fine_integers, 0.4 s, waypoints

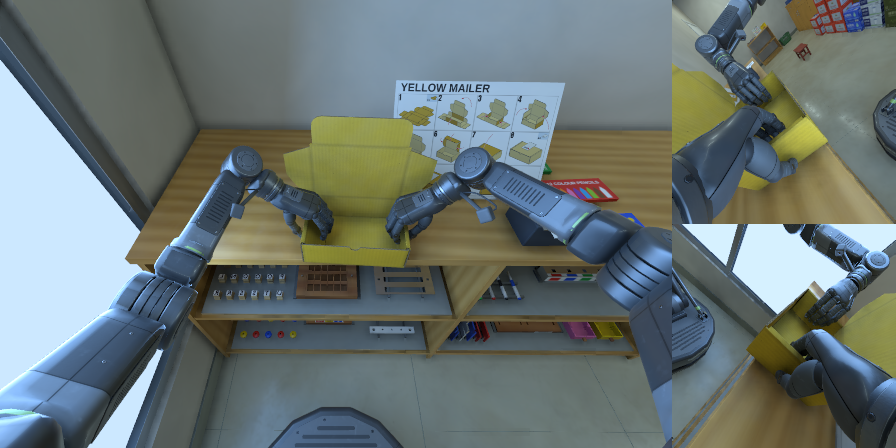R 515 -165 27, 0 9 -100, -14 99 8, 3, tips 16 42 121, 20 61 125, 5 58 124, -12 56 120, -28 58 109. L 523 58 33, -3 -19 -98, 17 97 -20, 37, tips 16 -23 124, 21 -75 125, 4 -74 125, -13 -75 122, -28 -74 109. Base. Head 0 47. Camera 87 0 570, 66 0 -75, 0 -100 0
51546,-16476,2695,-2129,31284,1340,252,1600,4202,12144,2013,6070,12489,526,5837,12402,-1171,5570,11966,-2796,5792,10914,52267,5843,3296,-2719,-30987,3054,3695,1556,-2251,12405,2063,-7458,12539,389,-7433,12494,-1261,-7496,12175,-2797,-7361,10892,0,0,0,-4,8196

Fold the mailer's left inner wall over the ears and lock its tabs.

51540,-16639,1925,-2114,31310,1216,0,1556,6808,10752,1961,3348,11161,522,4749,11873,-1105,5215,11836,-2789,5789,10916,52267,6443,3096,-2756,-31146,1473,2298,1554,-3179,12218,2061,-6796,12438,390,-7092,12502,-1259,-7305,12175,-2796,-7071,10892,47,11,1,-2,8192
